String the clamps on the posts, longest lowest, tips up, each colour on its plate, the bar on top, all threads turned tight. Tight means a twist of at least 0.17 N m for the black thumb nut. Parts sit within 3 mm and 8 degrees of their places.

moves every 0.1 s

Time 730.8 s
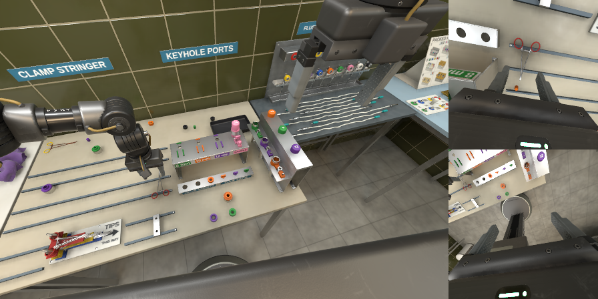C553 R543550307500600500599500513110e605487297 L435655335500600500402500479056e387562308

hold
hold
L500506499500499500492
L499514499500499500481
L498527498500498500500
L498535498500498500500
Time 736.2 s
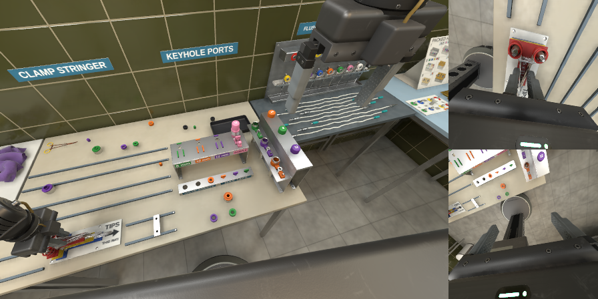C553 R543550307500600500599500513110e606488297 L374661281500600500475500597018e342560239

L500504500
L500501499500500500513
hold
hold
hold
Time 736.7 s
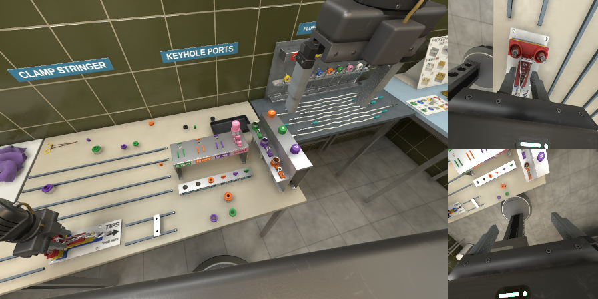C553 R543550307500600500599500513110e606488297 L373662280500600500475500597031e342561239

hold
hold
L501493501500500500504
L503485501500500500517
L513475503
L526471505500500500513
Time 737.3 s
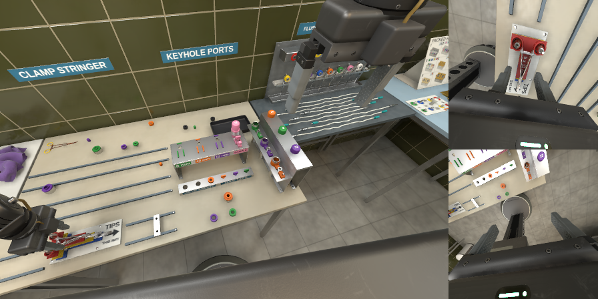C553 R543550307500600500599500513110e606488298 L377655281500600500475500597055e342559239

L542480509500500500500e505492537
L554494512500499500515
L563503515
L569506516499499499515
L570506515e543507586
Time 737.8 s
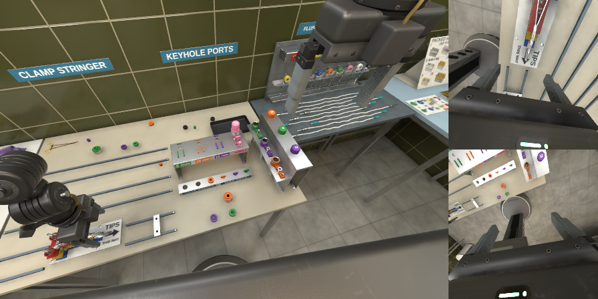C553 R543550307500600500599500513110e606488297 L407653288500600500474500597091e351559269

L568505514500499500510e553508583
L562504513e557507572
L555504511500499499507e555505555
L544504509e548498541
L533503507e539494530
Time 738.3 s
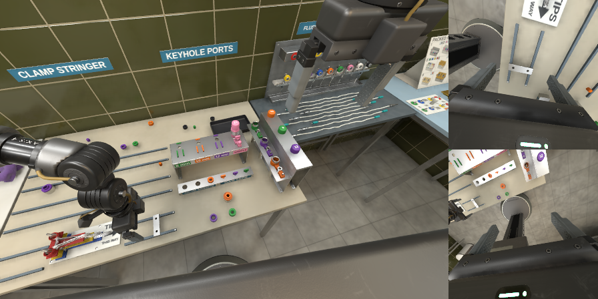C553 R543550307500600500599500513110e605487297 L435655293500600500473500596107e378561303

L522502505
L513501503500500500500
L506500501
hold
L500500500
hold
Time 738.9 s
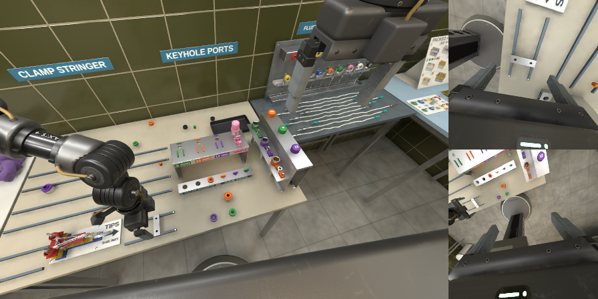C553 R543550307500600500599500513110e605487297 L440655295500600500473500596107e387560309

hold
L500506500500500500496
L499514499500500500487
L499526499500501500500
L499534499
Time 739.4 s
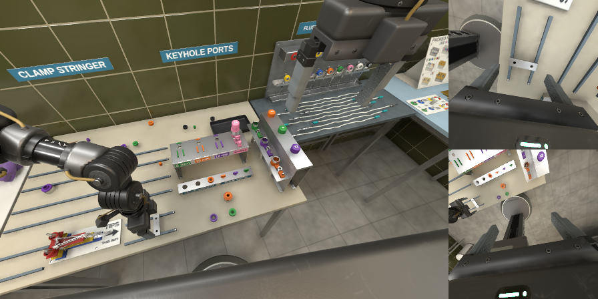C553 R543550307500600500599500513110e605487297 L440663294500600500474500596094e387566308

L499535499
L499530500
L500520500
L501512500
L501505500
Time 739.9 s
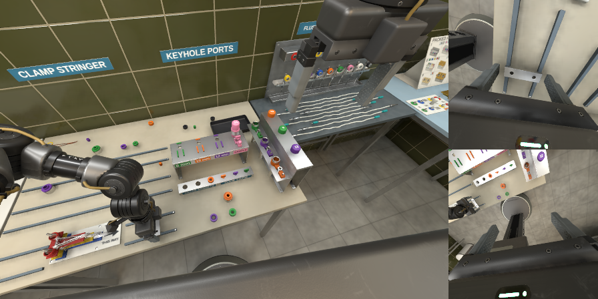C553 R543550307500600500599500513110e605487297 L440675294500600500474500597094e386577305

L500502500
hold
hold
L500500499500500500474
Le501496502
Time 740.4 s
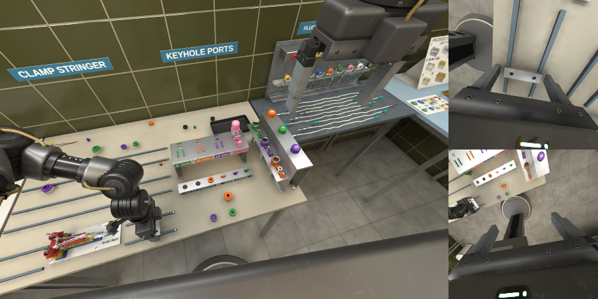C553 R543550307500600500599500513110e606487297 L440675294500600500474500597091e386578305

hold
hold
hold
hold
L500492500500500500504
L500482500
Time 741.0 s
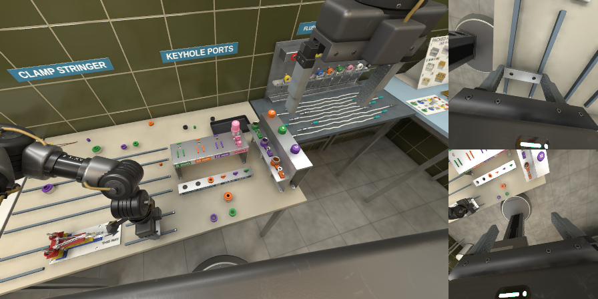C553 R543550307500600500599500513110e606487297 L440674294500600500474500597076e387576306

L498465500
L493453498
L476451495
L457457490
L440474486
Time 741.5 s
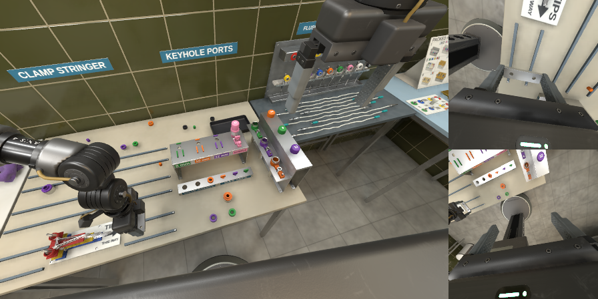C553 R543550307500600500599500513110e605488297 L433655293500600500474500597076e375559301

L431490484e433487428
L427500483e438494416
L428502483e448498412
L428503483e460501408
L431502484
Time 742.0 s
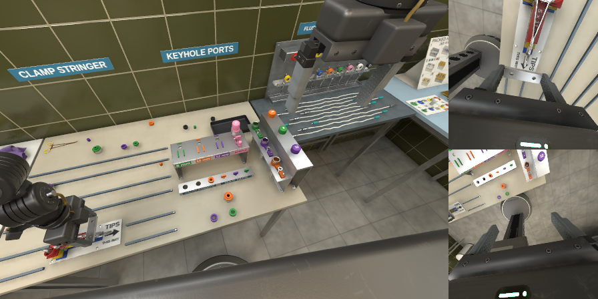C553 R543550307500600500599500513110e606487297 L395651285501600500474500597076e347555259

L435502485
L442502487
L453502489
L463501492
L476500495
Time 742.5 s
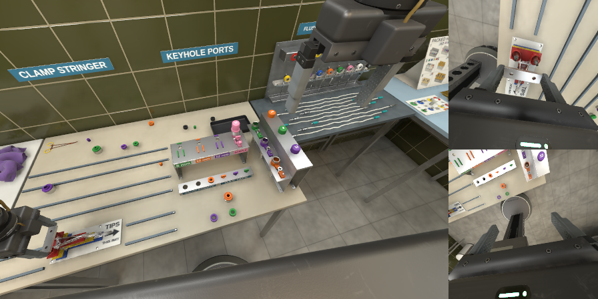C553 R543550307500600500599500513110e606488298 L367653279501600500474500597076e342558230

L486500497
L494500499
hold
hold
hold
L500501500
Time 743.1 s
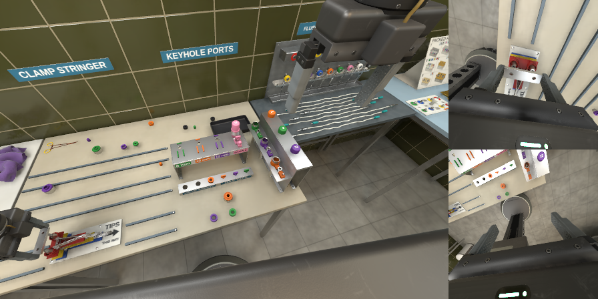C553 R543550307500600500599500513110e606488297 L363653278500600500474500597076e342558227

L500502500
L500504500
L500505500
L500506500
L500506500
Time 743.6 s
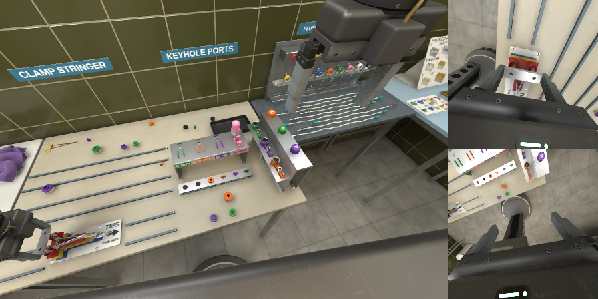C553 R543550307500600500599500513110e606487297 L363655278500600500474500597076e342558228

L500506500
L500506500500499500500
L500506500
L500505500
L500504500
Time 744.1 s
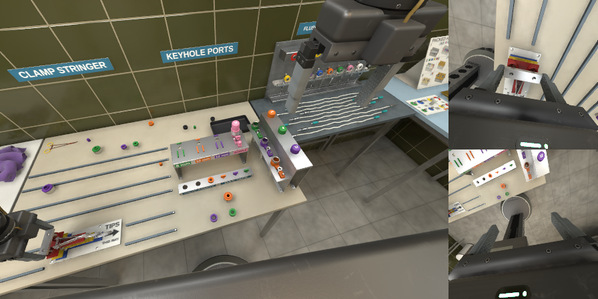C553 R543550307500600500599500513110e606488297 L363658278500600500473500596076e342559230

hold
L501501500500500500513
hold
hold
hold
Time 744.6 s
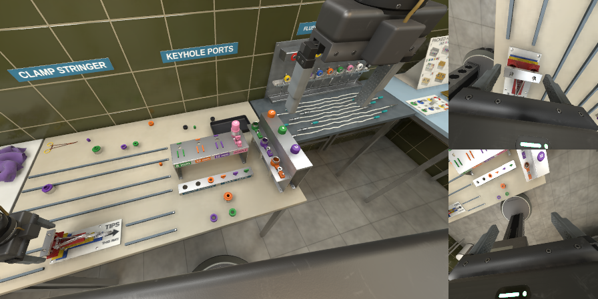C553 R543550307500600500599500513110e606488297 L363659278500600500473500596089e342559230

hold
hold
L500493500500500500487
L502485503500501500471
L507479512500504500500
L514479523500507500500
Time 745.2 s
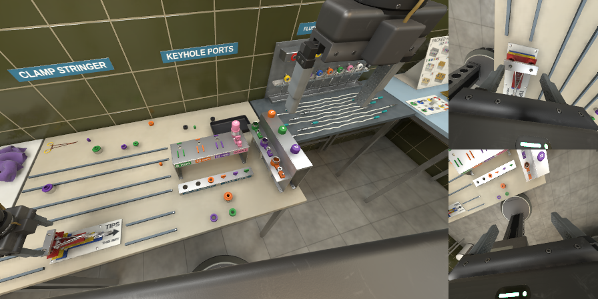C553 R543550307500600500599500513110e606488298 L365653281500600500477500597067e342558231

L521487536500511500500
L527496547500514500500
L531501553500516500500e512492567
L532502555500517500500e518491567
L533501556500517500500
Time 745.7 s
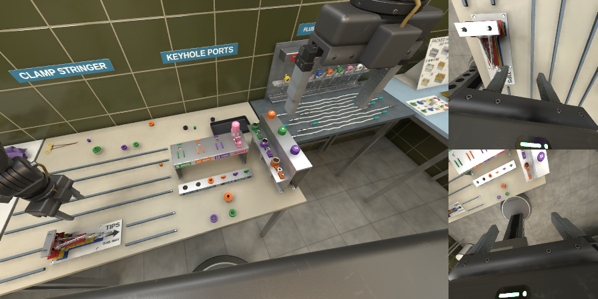C553 R543551307500600500599500513110e606487298 L380652306500600500503500600060e347555258

L534501557500518500500
L533500556500517500500
L533501557501517500500
L533501556501517500500
L533501555500517500500
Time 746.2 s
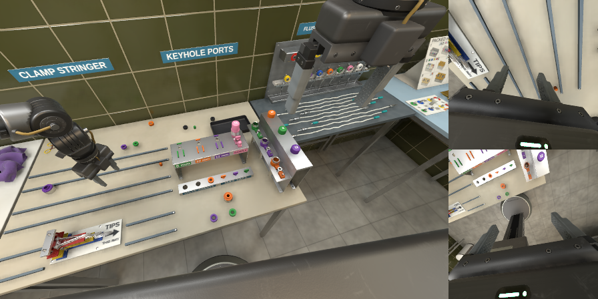C553 R543550307500600500599500513110e606488297 L397652335500600500534500594060e364554289

L529501549500515500500e540498542
L526501543501514500500
L520500535501511500500
L516500528501508500500
L510500518501505500500
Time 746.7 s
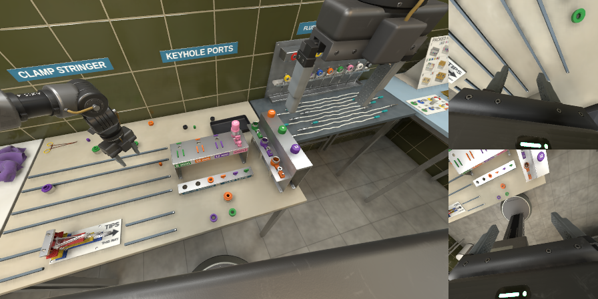C553 R543550307500600500599500513110e605487297 L408652353500600500551500586060e382554305

L506500511501504500500
L503500505
hold
hold
hold
B502500496
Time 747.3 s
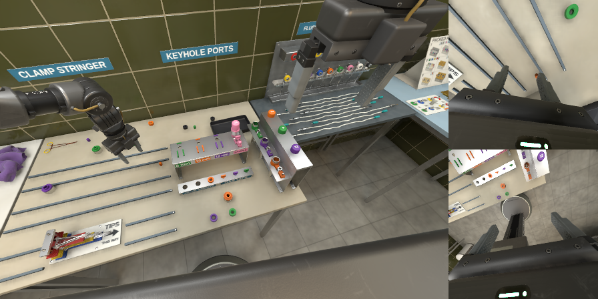C553 R543550307500600500599500513110e605487297 L410652356500600500554500584060e385554307

B509500486
L500500501 B518500470
L501501504 B527499455
R503502505 L502502505 B535498443
B541498435
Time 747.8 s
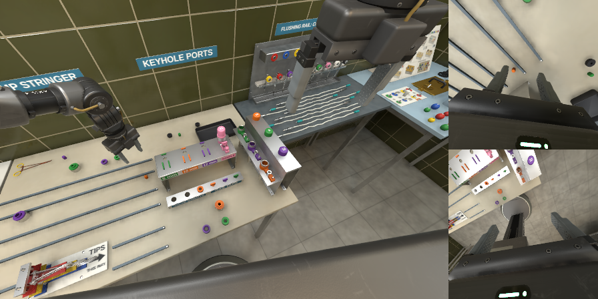C553 R543550307500600501599500513110e606487298 L410652357501600501554499584060e385554308

L503500502 B542497432
B542497430
B541497433
L500499498 B537498441
B531498451
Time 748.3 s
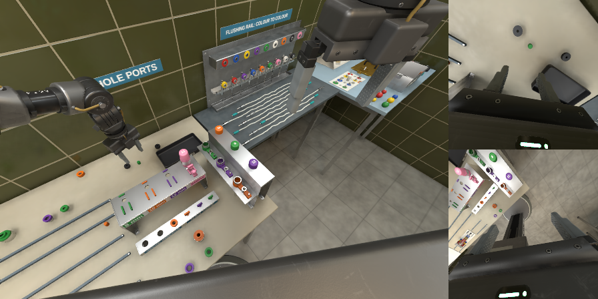C553 R543550307500600500599500513110e606487297 L410652356500600500554500584060e385554307

B523499463
L499499497500500500500 B514499478
L498498496
R498498495
L498498497
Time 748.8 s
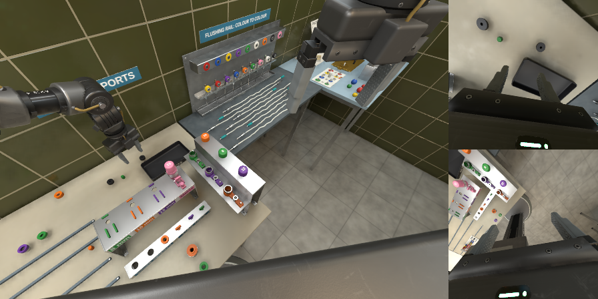C553 R543550307500600500599500513110e606487297 L409652356500600500554500584060e385554307

hold
hold
hold
hold
hold
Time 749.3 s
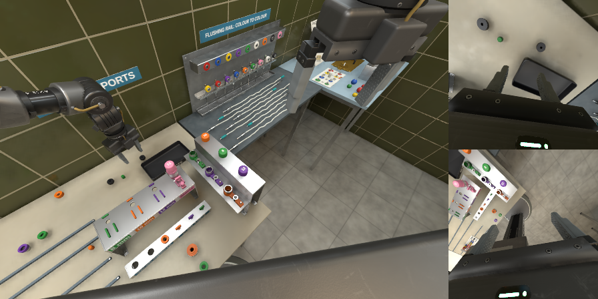C553 R543550307500600500599500513110e605487297 L409652356500600500554500584060e385554307

hold
hold
L500502508
L499505516
L499507524500501500500
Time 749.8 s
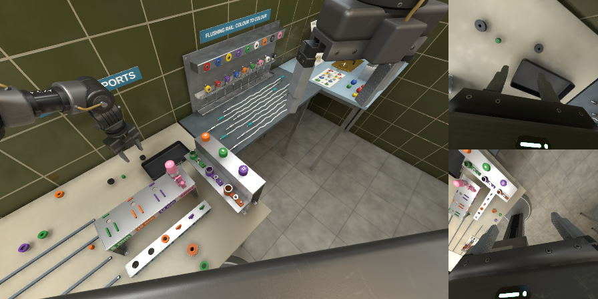C553 R543550307500600500599500513110e606487297 L409652358500600500554500584060e387555309

L498508527
L499507522
L499505515
L499502507
hold
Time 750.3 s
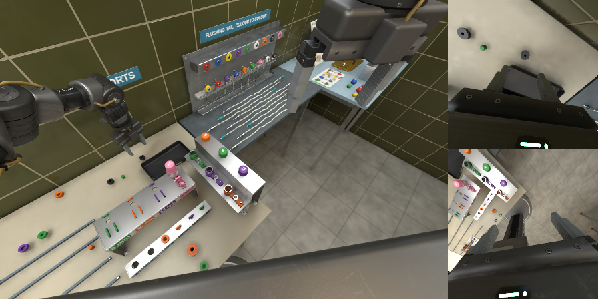C553 R543550307500600500599500513110e605487297 L409656369500600500555500584060e397559314

hold
hold
hold
hold
hold
hold
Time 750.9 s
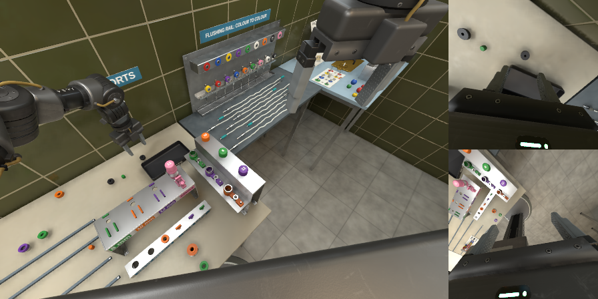C553 R543550307500600500599500513110e606487297 L409656369500600500555500584060e397559314

L499503501500498500497
L497507502500494500500
L495513504500488500500
L494518506500484500487
L495526506500485500500
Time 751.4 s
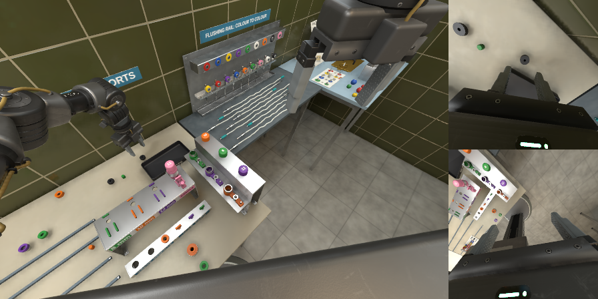C553 R543550307500600500599500513110e606487297 L407659370500600500544500590050e400564315

L496529505500489501500
L498529502500493501500
L499525501
L499519500
L500512500
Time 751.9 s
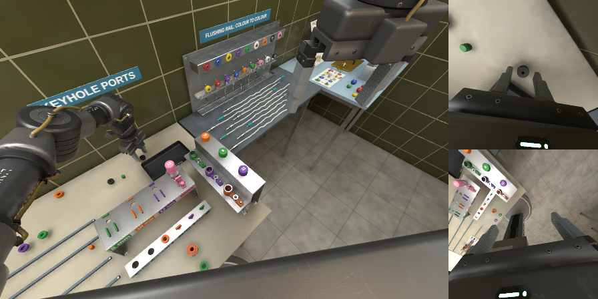C553 R543550307500600500599500513110e606487297 L406674371500600499531501595043e408576316

hold
hold
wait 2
L500500500500500500476
hold
hold
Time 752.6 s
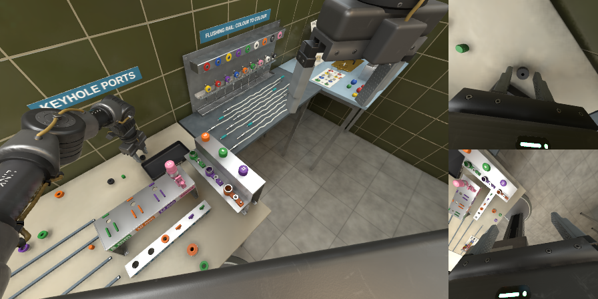C553 R543550307500600500599500513110e606487297 L406675371500600500531500595043e409577316

hold
hold
hold
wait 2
L500493500
L500483500
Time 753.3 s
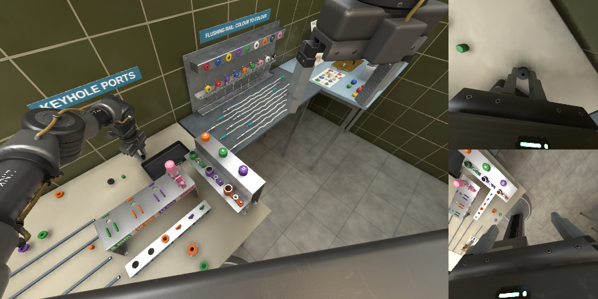C553 R543550307500600500599500513110e606487297 L406675371500600500531501595024e408576316

L500468500
L500455499
L497448492500496499500
L495449484500491499500e463459487
L491465472499485500500e460473480
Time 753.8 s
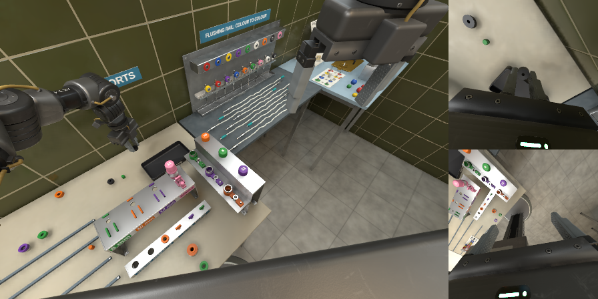C553 R543550307500600500599500513110e605487297 L405655370500600501528500596024e394560313

L488482461499479500500e454487475
L485495454499474500500e453497468
Re499501499 L484498451500471499500e455493466
L484501448499471499500e458495465
L484500447499470499500
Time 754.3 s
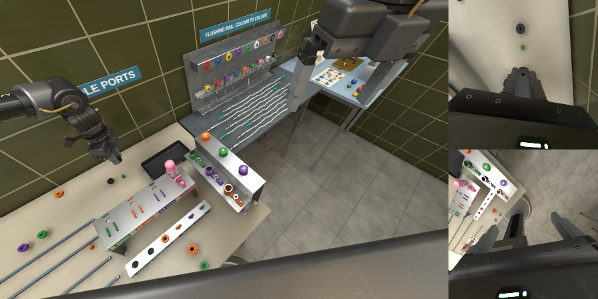C553 R543549307500600500599500513110e606487297 L398648346500600500481500598024e371554297

L484500449499471500500
L484501449499471500500
L484501449499471500500
L484500448500470500500
L484500449500471500500e475500456
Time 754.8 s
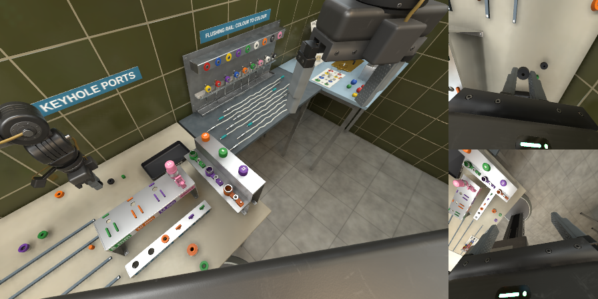C553 R543550307500600500599500513110e606487297 L389648320500600500435500576024e355557276

L484500449500471499500
L484500450499471499500
L484500450499471500500
L484500450499471500500
L484500449500471500500
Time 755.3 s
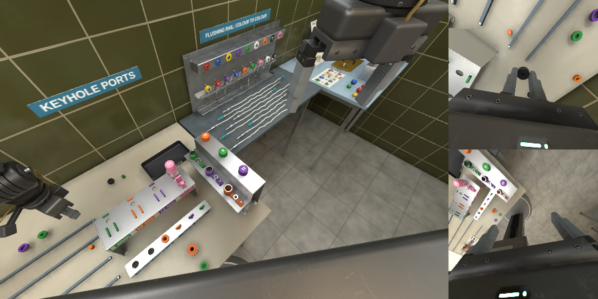C553 R543550307500600500599500513110e606487297 L381648297500600500407500538024e344558251

L485499449500471500500
L484499448500470500500
L484500450499471500500
L484500449499471500500
L484500450500471500500
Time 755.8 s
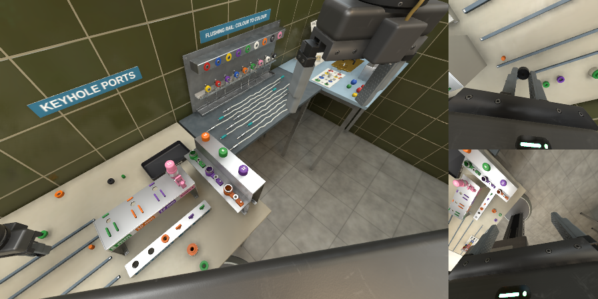C553 R543550307500600500599500513110e606487297 L372648268500600500402500481024e342558220

L485500450500471500500
L485500450500471500500e514490440
L484500449500471500500e519481444
L483499449500472500500e523478445
L484499451500472500500e525482449
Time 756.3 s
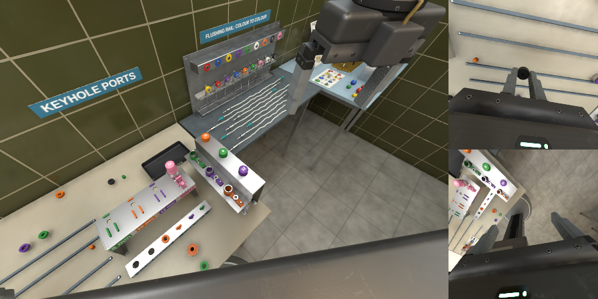C553 R543550307500600500599500513110e606488297 L363648242500600500424500435024e350552189

L486499456500475500500e525488456
L488500461500477500500e524491461
L490501469500482500500e520496471
L492500475500486500500e517498478
L495500484499491500500
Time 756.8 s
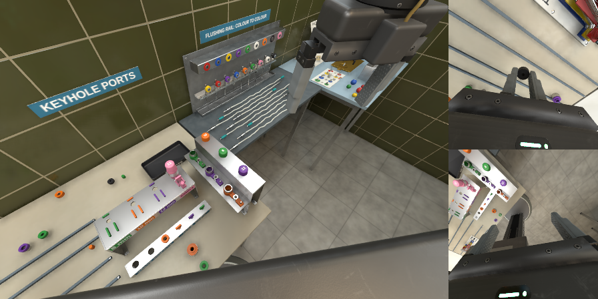C553 R543550307500600500599500513110e606487297 L357648223500600500453501411024e361548171

L497500490499494500500
hold
hold
L500499500
hold
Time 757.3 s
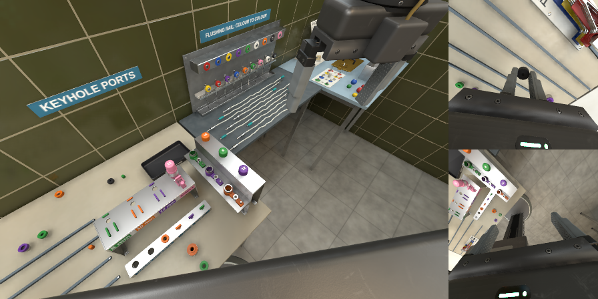C553 R543550307500600500599500513110e606487297 L356647221500600500458500409024e362547169

hold
B500500504
B500500517
B500500535
R498500499 L499501498501500500500 B500500551
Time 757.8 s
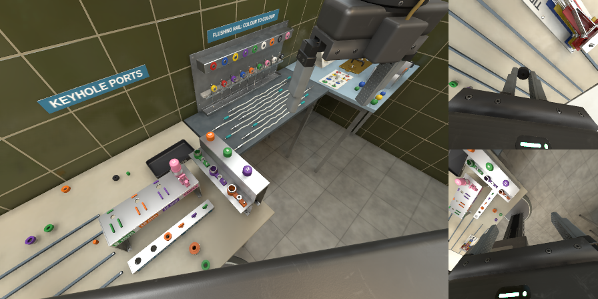C553 R543550307500600500599500513110e605487297 L356647220500600499458500409024e362547169

L499501498 B501500560
R498500499 B501500563
B500500559
B500500548
B501500533
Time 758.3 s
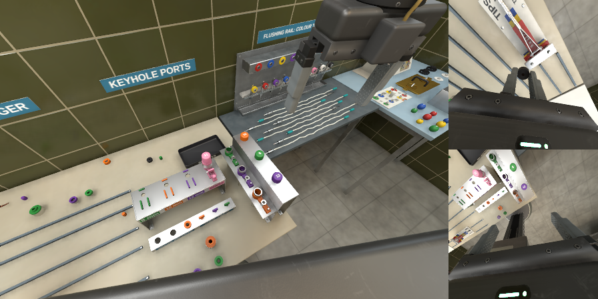C553 R543550307500600500599500513110e606487297 L356648220500600501458501409024e363547168

R502500500 B501500516
R503500501 L501499502
hold
hold
hold
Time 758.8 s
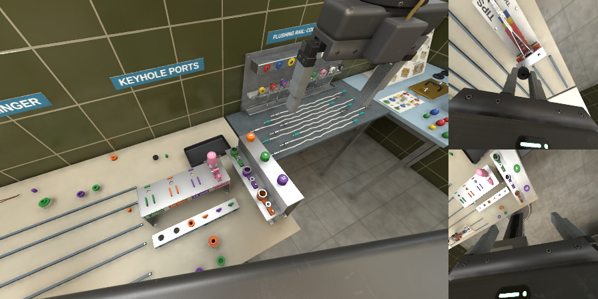C553 R543550307500600500599500513110e606487297 L356647220500600500458500409024e363547168

hold
L497503501
L494506503
L493506504
L495505503
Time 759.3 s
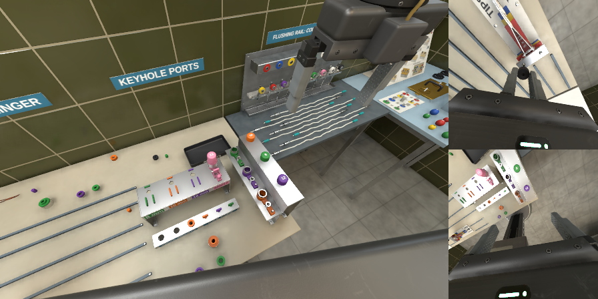C553 R543550307500600500599500513110e606487297 L354649221500600500458500409024e361548170

L497503501
hold
hold
hold
hold
hold
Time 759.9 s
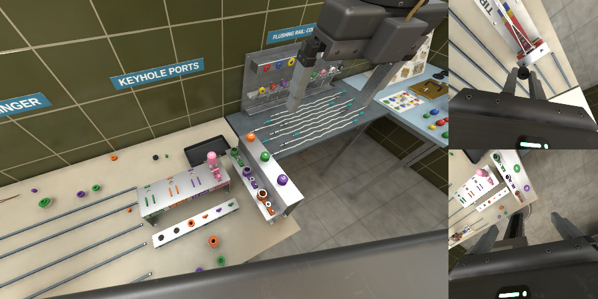C553 R543550307500600500599500513110e606487297 L354650222500600500458500409024e361548170

hold
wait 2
L502500500
L504501499
L505501498
L505501498
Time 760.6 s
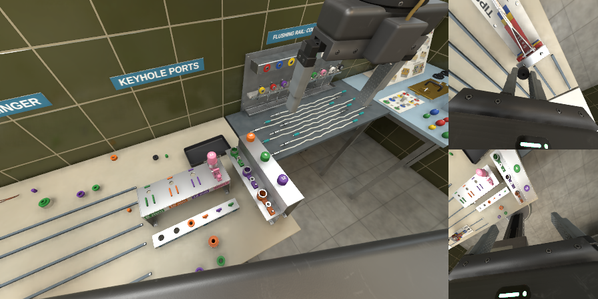C553 R543550307500600500599500513110e606487297 L355650221500600500458500409024e361548170

L506501498
L504503499
L502505500
L500506500
L500506500
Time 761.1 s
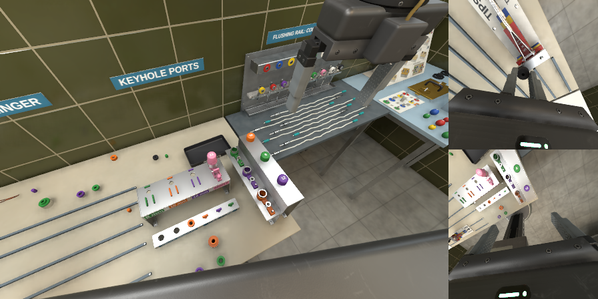C553 R543550307500600500599500513110e606487297 L356652221500600500458500409024e361549170

L500506500
L500505500
hold
L500500500
hold
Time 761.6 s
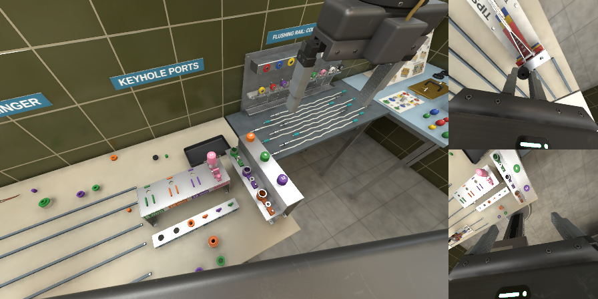C553 R543550307500600500599500513110e605487297 L356653221500600500458500409024e361549171

hold
hold
hold
hold
L500500501500512500500
L500500501500526501500
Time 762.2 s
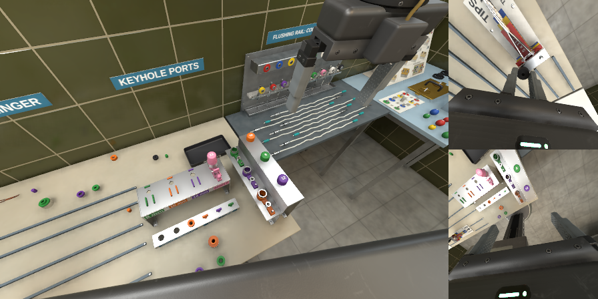C553 R543550307500600500599500513110e606487297 L356653221500600500448500414024e361549171

L500500501500542501500e499500502
L501500501500551500500
L501500501500556500500
L501500501500558500500e499497501
L501500501500558500500
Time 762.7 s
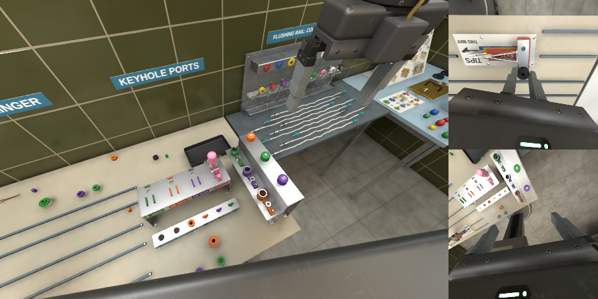C553 R543550307500600500599500513110e606487297 L357654221500600500401500490024e361548172

L501500501500557500500e499498501
L502500501500558500500
L502500501500558500500e499498502
L502500501500558500500e500499500
L502500501500558500500
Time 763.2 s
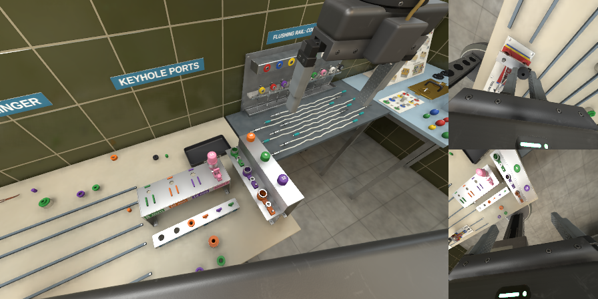C553 R543550307500600500599500513110e606487297 L357653221500600500439500580024e360547172

L502500500500557500500e500499500
L502500500500557499500
L502500500500558499500e500499500
L501500500500557500500
L501500500500557500500e499499502
